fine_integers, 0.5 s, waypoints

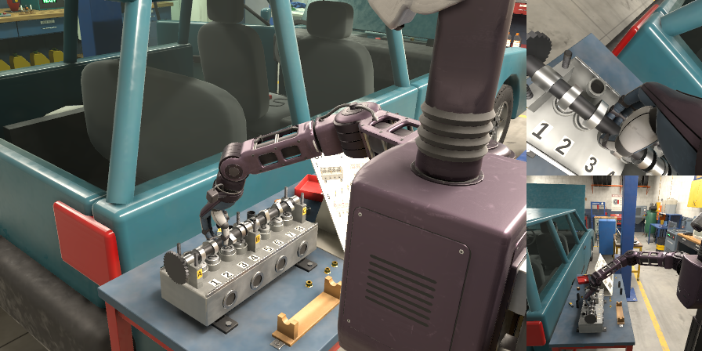R 590 -222 953, -31 0 -95, 95 0 -31, 15, tips 12 25 104, 19 53 106, 6 53 106, -8 36 47, -18 35 43. Base. Camera -105 471 1559, 58 -70 -41, -76 -64 2
59013,-22233,95316,-20483,-20513,3198,1542,1246,2484,10412,1926,5286,10552,559,5287,10562,-821,3554,4689,-1836,3491,4291,0,0,0

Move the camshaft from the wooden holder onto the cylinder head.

58954,-22177,95494,-20915,-20942,2590,48,1387,3910,9958,1817,4405,10275,459,4401,10201,-827,3570,4665,-1808,3492,4290,-1,-7,1
